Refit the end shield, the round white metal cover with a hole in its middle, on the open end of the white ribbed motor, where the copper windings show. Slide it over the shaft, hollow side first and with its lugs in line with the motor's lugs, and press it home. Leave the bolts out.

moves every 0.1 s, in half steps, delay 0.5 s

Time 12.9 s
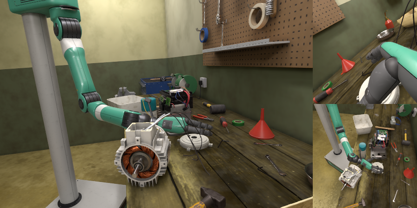C512 R534576443572540556565489425119t517471645i531638651m505639654

R500502500
R500512500
R500524500501500498500
R500530500
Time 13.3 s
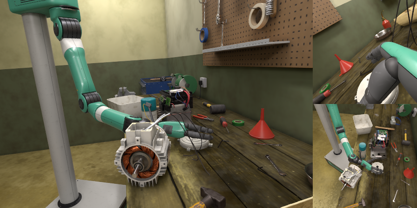C512 R534579443575538555562489423119t517471645i531637651m505639654

R501528498503502499500
R503522499
R502516501
hold
hold
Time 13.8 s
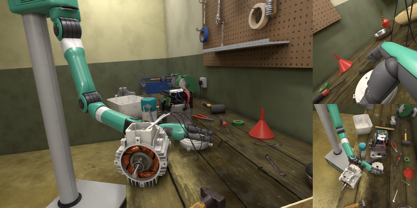C512 R534582443575537555562489423119t517471645i531637651m505639654

hold
Rt502515506i499495501m500486502
Rt503516506i500495502m500485503
Rt504523507i500494502m499485502
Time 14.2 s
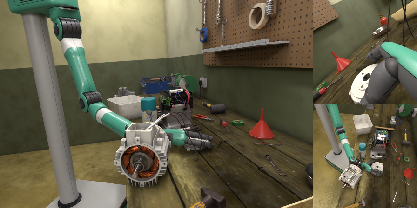C512 R535586442575536555562489422119t517471645i531637651m505639654

Rt503527507i500492502m499485501
Ri500494502m498485501
Rt500519505i500495501m499483501
Rt499516504i500495501
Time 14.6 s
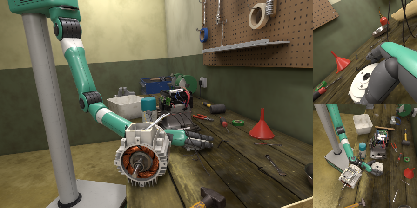C512 R535587443575536555562489422119t518477648i530634652m506632655

R500502500t498514503i500497501m501479502
Rt498516503i500496500
hold
hold
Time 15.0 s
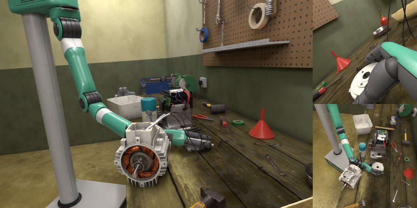C512 R535587443576536555562489422118t522490653i530627654m504631655

hold
R500490500
R500476500
R500460500
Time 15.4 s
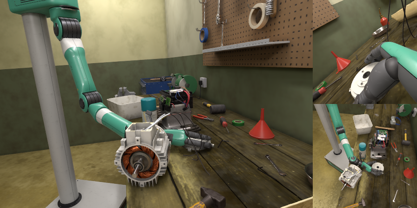C512 R535587443576536555562489422117t520490653i530621655m504632655

R500452500
R501458498
R501470498
R500484500
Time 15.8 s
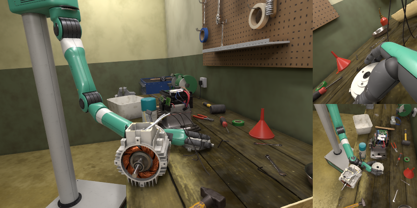C512 R534586443575536555562489422115t520490653i530620654m503631655

hold
hold
R500484500
R503466499501498498500
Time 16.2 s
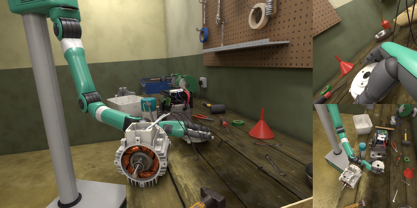C512 R535577442575536555562489422115t520490653i530620654m503631655

R505446498
R506430494502500501500
R510412489506502502500
R513404481509504503500
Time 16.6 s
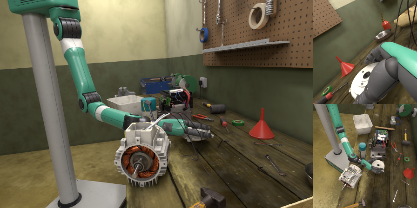C512 R535576443575536555562490422115t520490653i530620654m503631655

R515402469513506507500
R515406459516510508500
R514412443520514509500
R509422433524516511500
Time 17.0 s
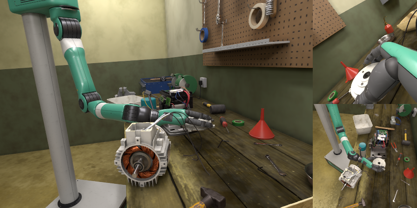C512 R536563442575535556562491422115t520490653i530620654m503631655

R500434422526518511500
R493446413525518513500
R482460407525518513500
R472472405523520513500
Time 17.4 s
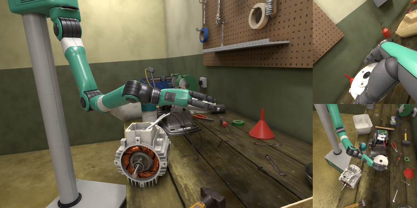C512 R539542434577533555557503418115t520490653i530620654m503631655

R462484406523520513500
R457492406524520515500
R455502407524520515500
R453512411525520513500
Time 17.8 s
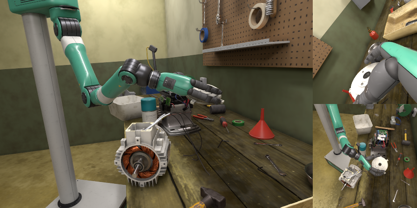C512 R539528416581530551545524414115t520490653i530620654m503631655

R450524414527520514500
R449528418527520514500
R449534424525520513500
R449538429524520515500
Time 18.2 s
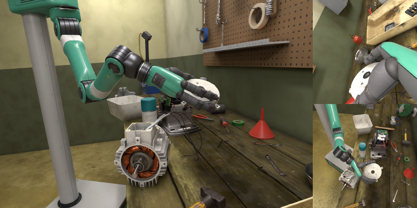C512 R530525394585529544528545415115t520490653i530620654m503631655

R450540433526520516500
R448538439527520514500
R447536447527520514500
R444534450526520516500
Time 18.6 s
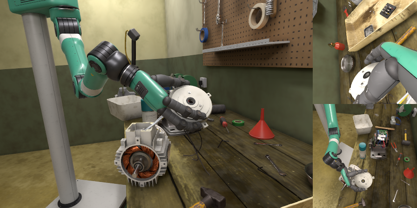C512 R519531375588529537511564424115t520490653i530620654m503632655

R444532454526520516500
R442532460527520514500
R442532466527520514500
R440534472527520514500
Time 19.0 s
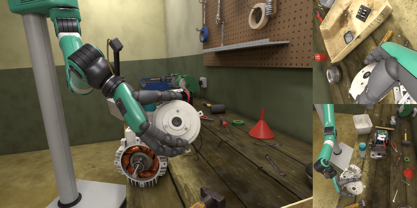C512 R508540360590531530494579439115t520491653i530620654m503632655

R440538483527520514500
R441546492525518513500
R456556503521514512500
R469562515517510511500
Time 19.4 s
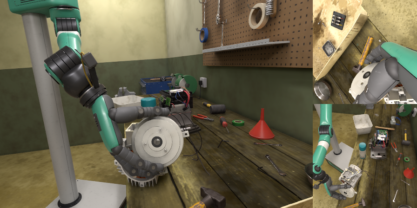C512 R495548351591534524477588459115t520491653i530620654m503632655

R486556522511504506500
R496546522506500502500
R501532520504500501500
R503518514
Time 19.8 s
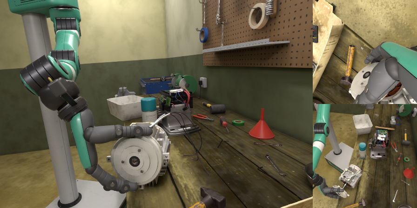C512 R482558347591539518465592482115t520491653i530620654m503632655

R502508507502498501500
R501502503
hold
R499500502499500502500
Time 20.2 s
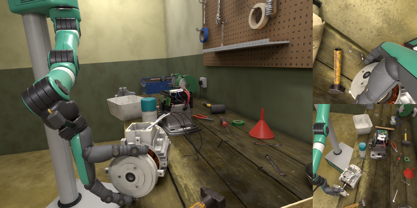C512 R480570352590540518461592490115t520491653i530620654m503632656

hold
R500498500
hold
hold
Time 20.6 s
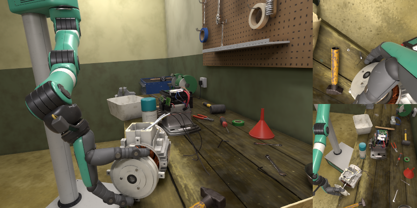C512 R480572353590540520461592491115t520491653i530620654m503632656

R501500503
R502502505
R501502509502498501500
R501500509503496499500
R501500509503498499500
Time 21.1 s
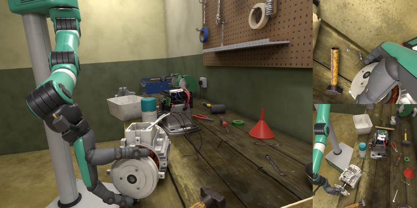C512 R480572353589541519460591491115t520491653i530620654m503632656

R501500509504498499500
R502500511
R503498510503498499500
R500500511503498499500
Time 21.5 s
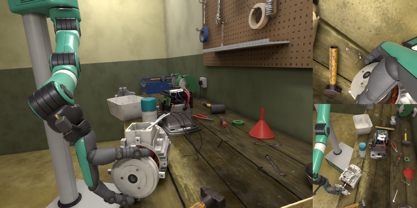C512 R480572355589541521460591491115t520491653i530620654m503632656

R501498509502498501500
R500498511
R502498511
R500500511
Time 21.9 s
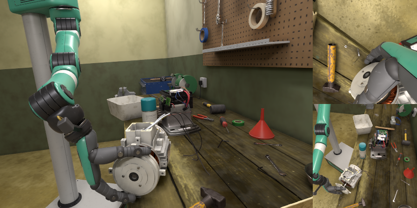C512 R481573357589539523461592492115t521490653i530620654m503631656

R501498509
R500500511
R502498511
R502500511
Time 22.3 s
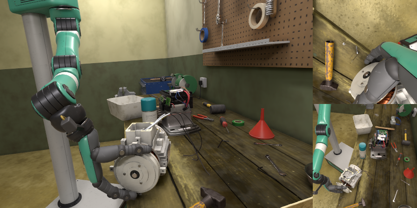C512 R481572359589539524461592493115t521491653i530620654m503632656

R501498509
R501498509
R502500511
R502500511
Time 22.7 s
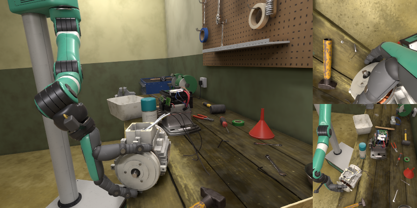C512 R481572361589539524461592493115t521491653i530620654m503632656

R501498509
R500498511
R502498511
R503498510
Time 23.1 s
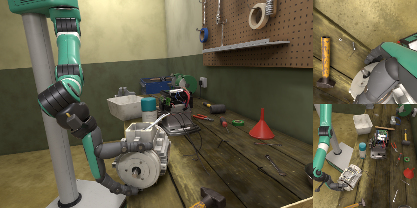C512 R482572363589539524461592493115t521491653i530620654m503632656

hold
hold
hold
hold
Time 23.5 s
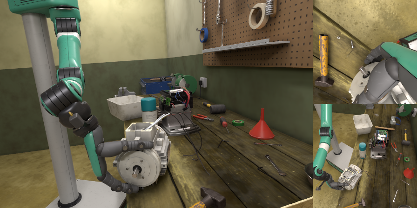C512 R482572365589539524461592493115t522491653i530620654m504632656

hold
R503500510
R503500514
R503500516
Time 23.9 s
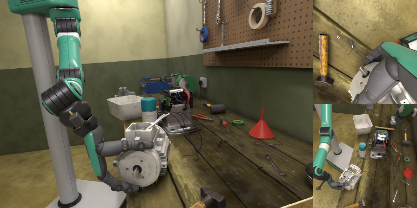C512 R482572366589539524461592493114t523491653i530620654m505632656

R504500518501500498500
R504500518
R504502518502500501500
hold
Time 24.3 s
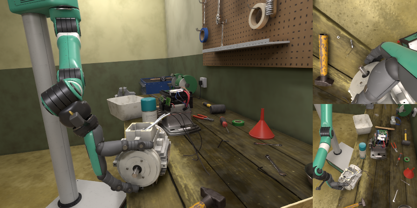C512 R482572366589539524461592493114t524491653i530620654m505632656

R505502517
hold
hold
hold
